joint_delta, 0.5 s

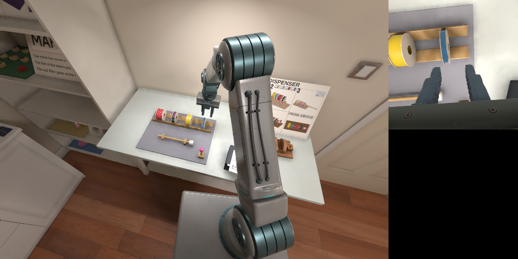R joints -21 38 -7 98 6 45 21, 574 147 947, 0 0 -100, -17 -99 0, 34. Torso joints 565. Base. Camera -3 158 1568, 60 6 -80, 10 -99 0

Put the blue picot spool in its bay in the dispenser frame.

R501589511469507438499500 B500500500
